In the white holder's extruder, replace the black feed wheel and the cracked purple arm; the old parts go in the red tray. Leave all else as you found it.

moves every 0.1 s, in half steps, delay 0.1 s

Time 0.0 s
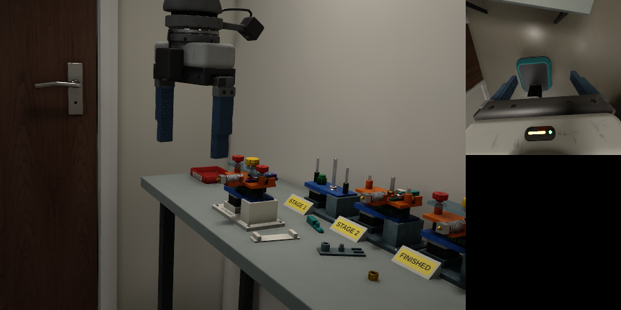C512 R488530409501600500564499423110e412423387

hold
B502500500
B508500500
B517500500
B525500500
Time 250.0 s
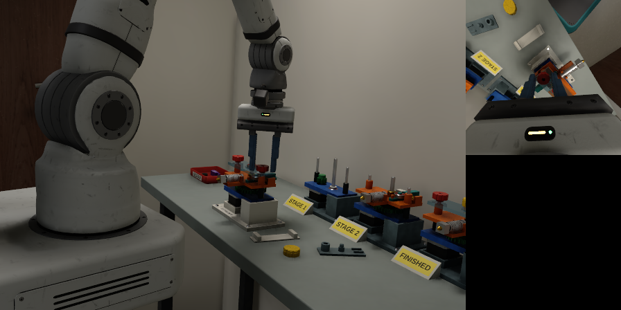C512 R518558502500600500400500502032e477430456

R500500500501384501500
R500500500500384500500
R500500500500384500500
R500500500501386501500
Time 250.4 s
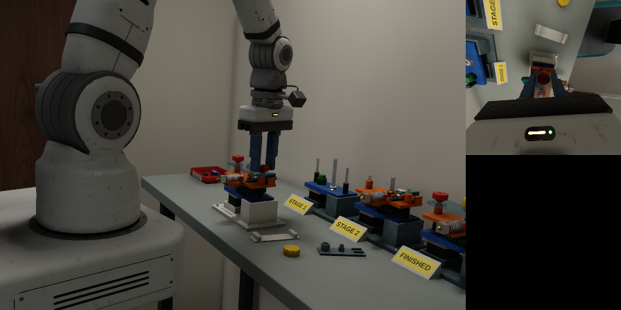C512 R518558502500600500432500427032e477430456

R500500500501386501500
R500500500503384500500
R500498500501384499500
R500498500500384500500
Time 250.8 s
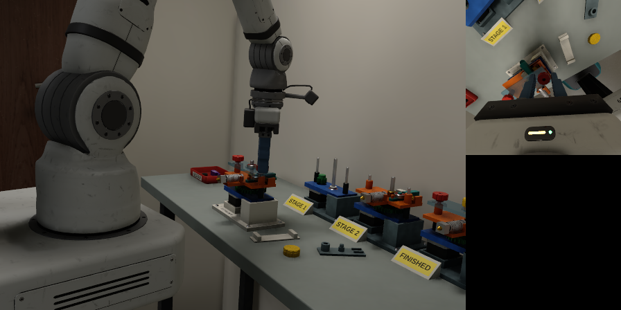C512 R518558503500600501508501400032e477430456

R500500500500384500500
R500502500500386500500
R499500499500386500500
R499498499500384500500
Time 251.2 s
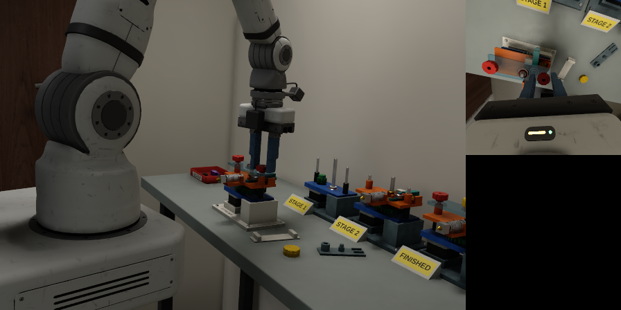C512 R518558503500600500580500439032e477430456

R500498500501384501500
R500500500501384501500
R500500500500384500500
R500500500501384499500
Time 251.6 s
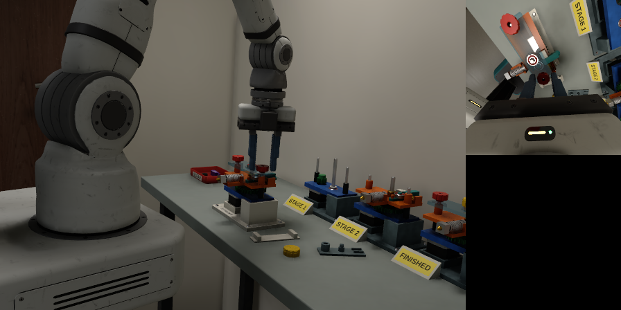C512 R518558503500600500598500519032e477430456

R500500500501386499500
R500500500500386500500
R500500500500384500500
R500500500501384501500
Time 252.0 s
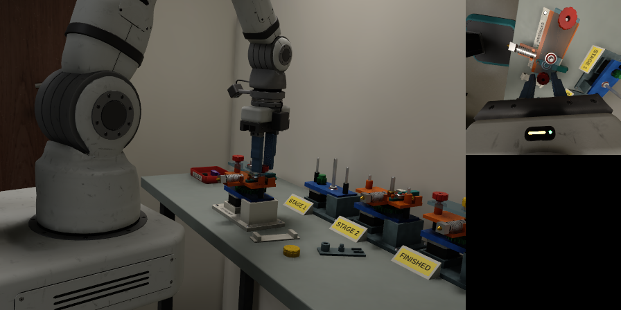C512 R518558503500600500543500590032e477430456

R500500500501386501500
R500500500500386500500
R500500500501388499500
R500498500500422500500
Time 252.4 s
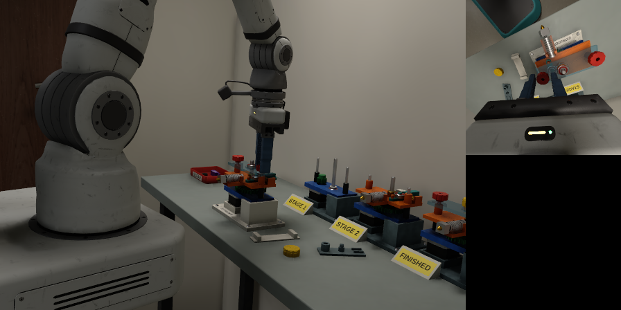C512 R518558503500600500471500596032e478430456

R500498500500466500500
R500500500
R500500500500500500468
hold
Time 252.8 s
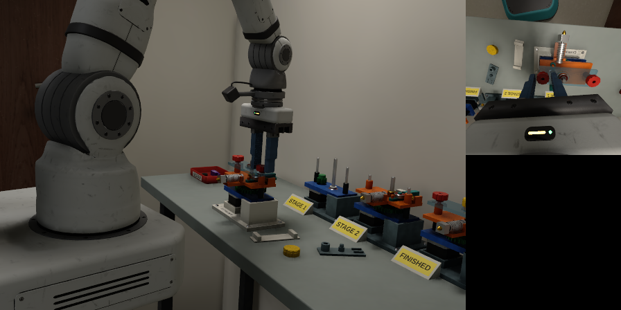C512 R518558503500600500440500580032e477430456

hold
hold
hold
hold
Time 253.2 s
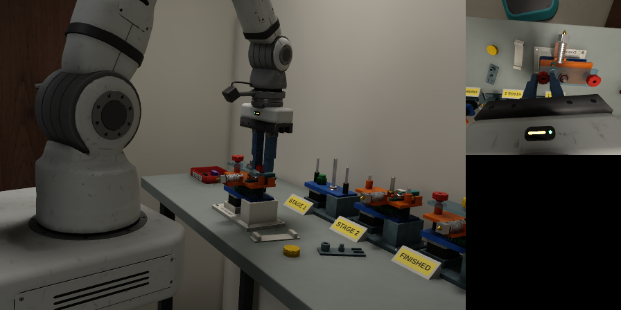C512 R518558503500600500440500580024e477430456

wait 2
R500500500500546500500
R500500500500592500500
R500500500500614500500
R500500500500614500500
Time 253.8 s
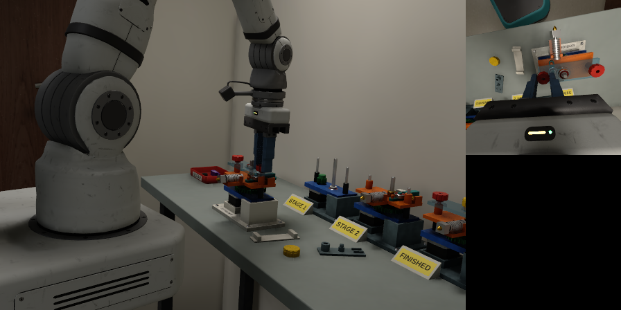C512 R518558503500600500468500595024e477430456

R500500500500614500500
R500500500499616499500
R499500501499616499500
R499500501500614500500
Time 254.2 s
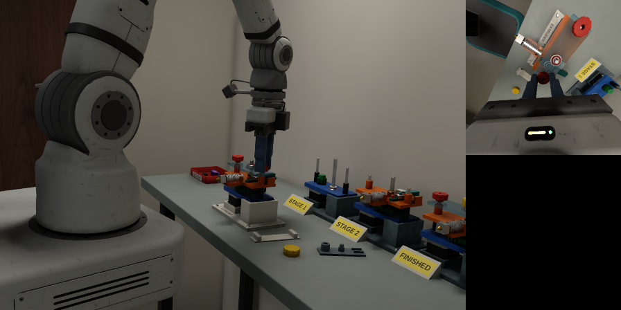C512 R518558502500600501549500587024e477430456

R499500501500614500500
R499500501500616500500
R500500503499616501500
R501500501499614501500
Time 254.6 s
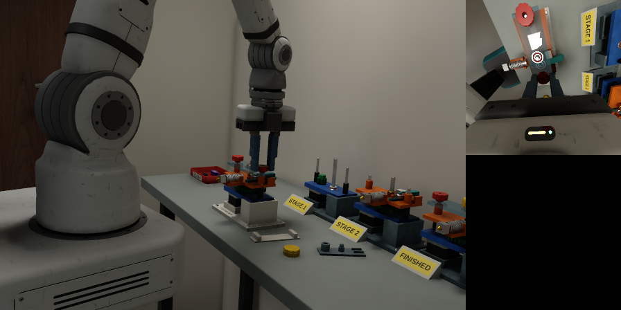C512 R518558502500600501597499522024e477430456

R501500501500614500500
R500500500499616499500
R500500500499616499500
R500500500499614499500
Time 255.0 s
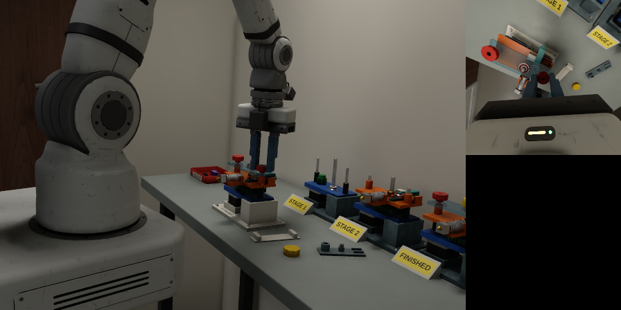C512 R518558502500600500582500443024e477430456

R500500500499614499500
R501500501500616500500
R500500500500616500500
R500500500500610500500
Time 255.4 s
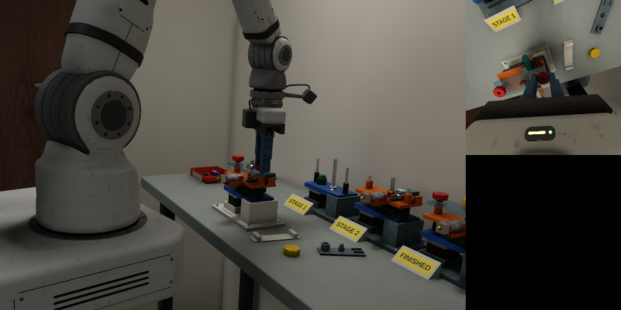C512 R518558503500600500513500401024e477430456

R500500500500592500500
R501498499500572500500
R501498499500560500500
R500498500500558500500
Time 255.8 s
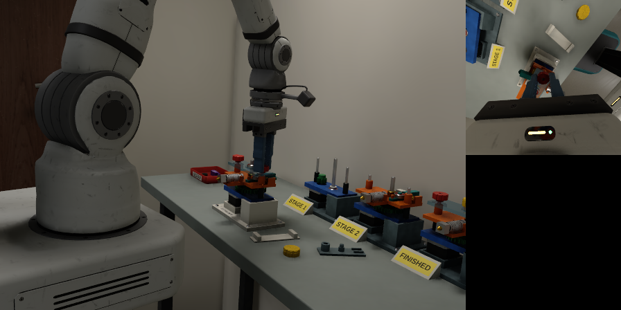C512 R518558503500600500448501415024e477430456

R500498500500558500500
R500498500500556500500
R500498500500556500500
R500498500500558500500
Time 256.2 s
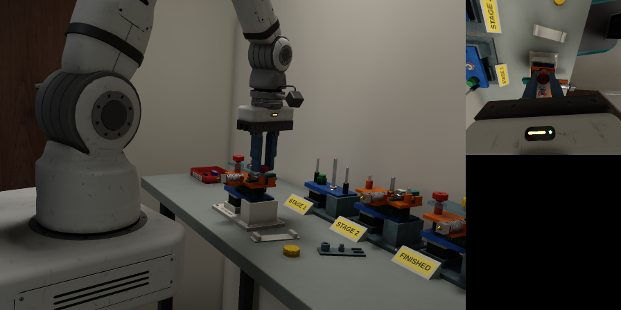C512 R518558503500600500418500443024e477430456

R500498500500558500500
R500498500500556500500
R500498500500556500500
R500498500500558500500
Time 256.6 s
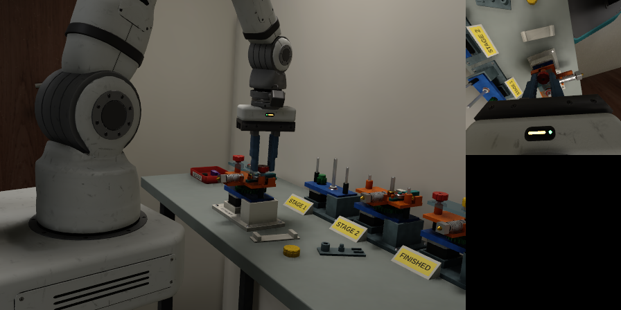C512 R518558503500600500402500481024e477430456

R500498500500558500500
R500498500500558500500
R500498500500558500500
R500498500500554500500
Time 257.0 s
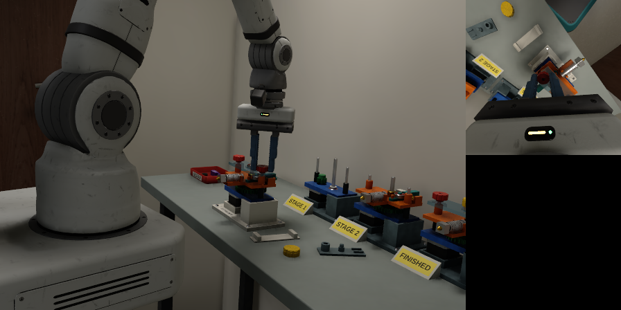C512 R518558503500600500403500523024e477430456

R500500500500486500500
hold
hold
hold
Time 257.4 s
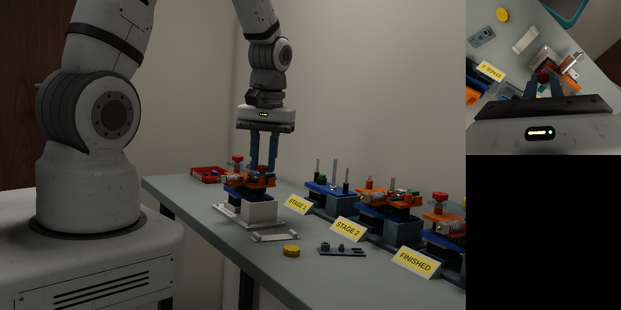C512 R518558503500600500404500528024e478430456

hold
R500498500500498500510
R500498500500498500509
hold
hold
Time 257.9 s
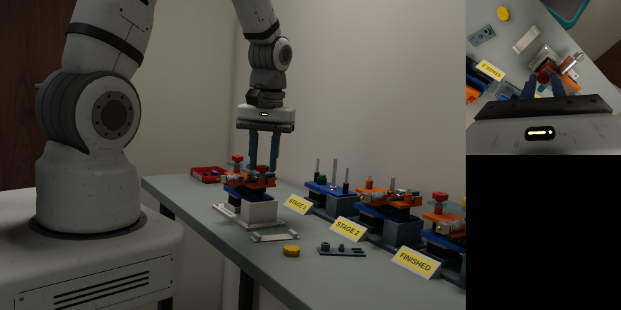C512 R518558503500600500404501527034e477430456

R500494500
R500478500
R503466489500498500500
R511474459500490500500
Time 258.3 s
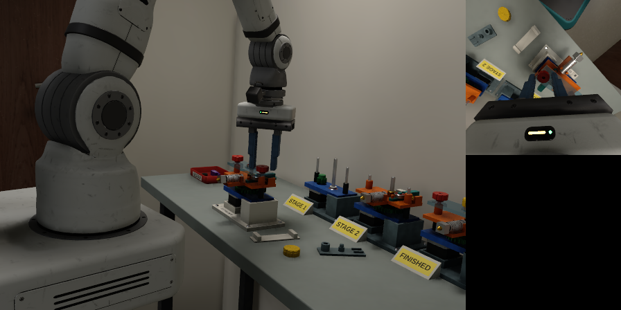C512 R518556503500600500404500527033e476430455

R523498431501482501509
R528532416501478501500
R529560412500476500500
R529574412499476499500
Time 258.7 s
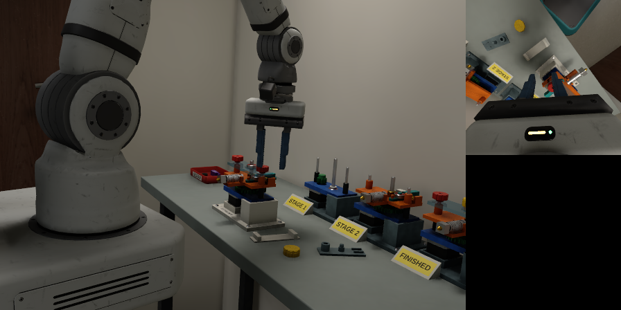C512 R522556490500600501401500516034e477428449

R528576413500476500500
R528574416500478500500
R525570424500480500500
R517560442499484499500
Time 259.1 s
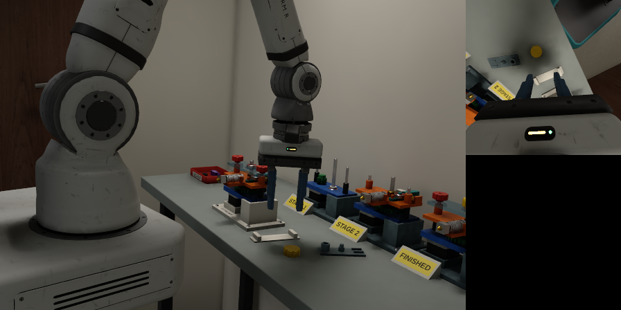C512 R529571472500600501400500499042e489432448

R511546465499490499500
R505524485
hold
hold
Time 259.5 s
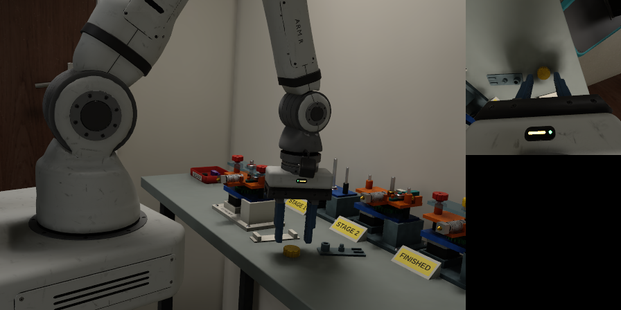C512 R532581464500600500400500491042e499437448

hold
R497518500
R497534500
R499530501
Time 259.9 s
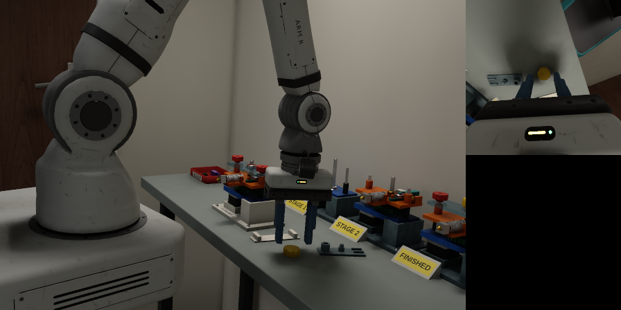C512 R531582464500600500400500491042e500438449

R499514501500502500500
hold
R500502500
R500500500500500500460
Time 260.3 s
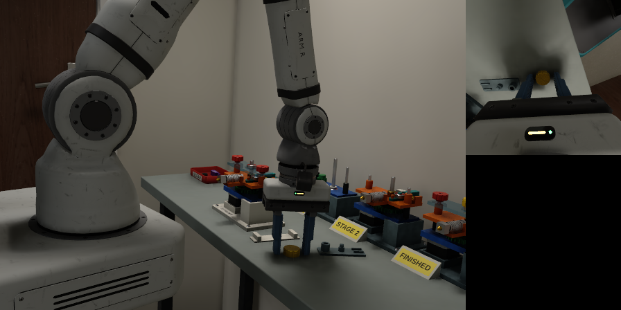C512 R531587464500600500400500492042e503440451

R500500500500500500460
R500498500500500500460
R500500500500500500463
hold
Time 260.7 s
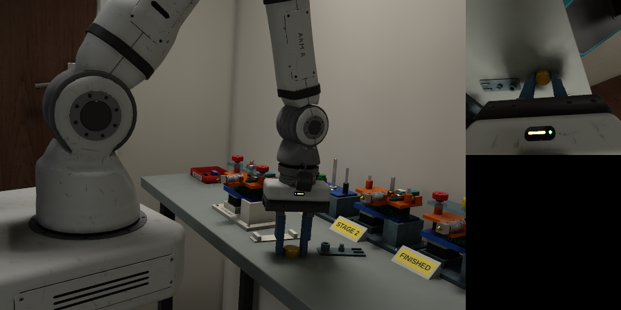C512 R531587464500600500400500492030e504440451

hold
hold
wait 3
R500480500
R500460503500498500500
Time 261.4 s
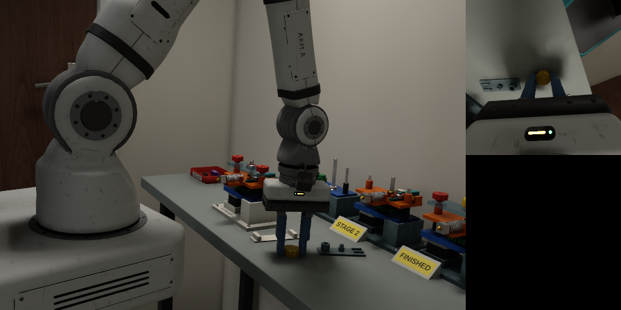C512 R531586464500600500400500492028e504440451

R491442522500494500500
R482434548500488500500
R475426570500484500500
R472420581500482500500
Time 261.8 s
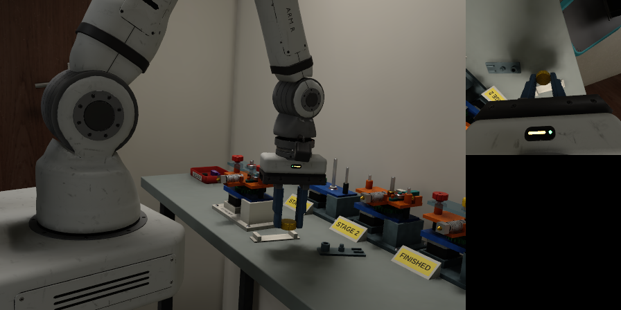C512 R529574471500600500401500486028e493434449

R472418584501480501500
R469420584501480501500
R469424587501480501500
R468430591500478500500
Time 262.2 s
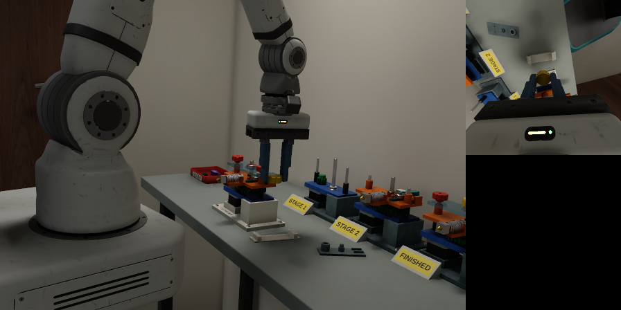C512 R522557488501600500404500472028e478428448

R466438592500478500500
R468446588501478501500
R475466573501482501500
R482488553501488501500
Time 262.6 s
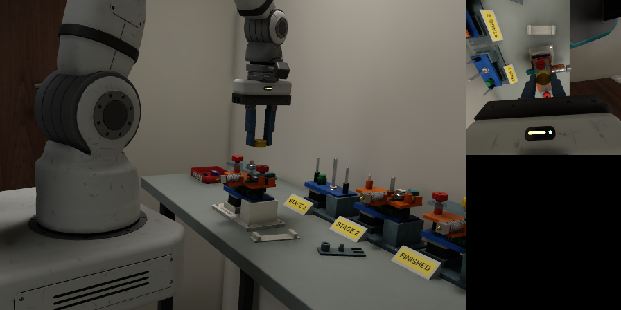C512 R515544507501600500410500457028e471427450

R489500529
R495500510500498500500
R500500500
hold
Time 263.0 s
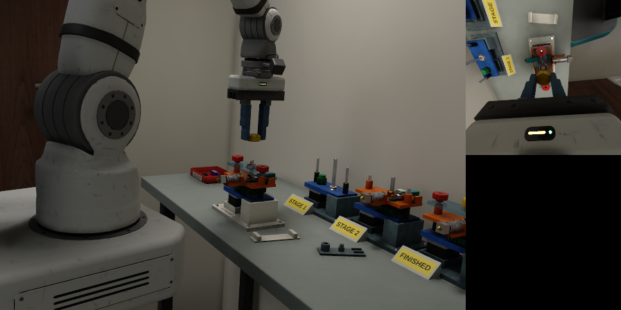C512 R513544512500600500411500454028e470428453

hold
hold
R500502500
R500506500
R500510500
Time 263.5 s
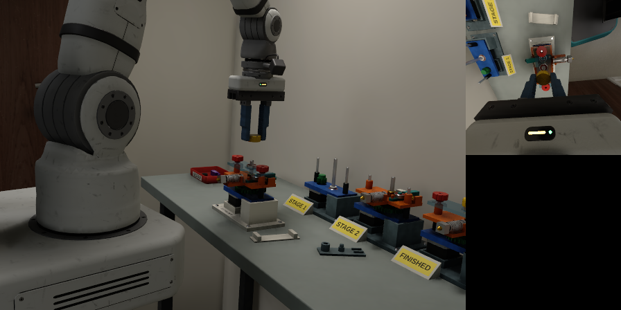C512 R513544512500600500411500454028e471428453

R500512500
R500512497
R500512497
R499510499
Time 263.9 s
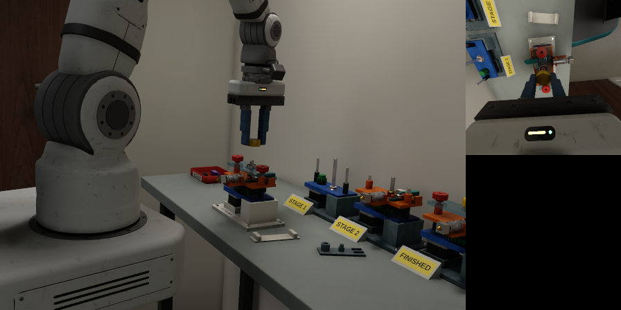C512 R513547512500600500411500454028e471428454

R500510500
R500512500
R500512500
R500510500
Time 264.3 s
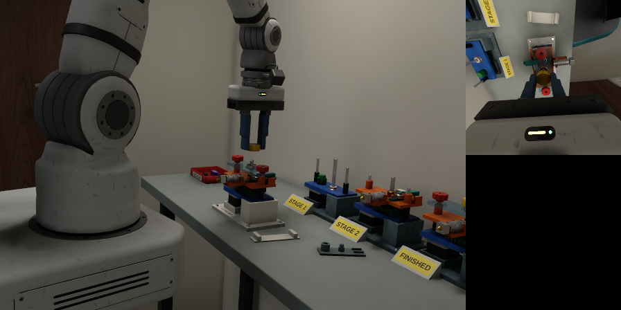C512 R513549512500600500411500454028e472429456

R500510500
R500512500
R500512500
R500512500
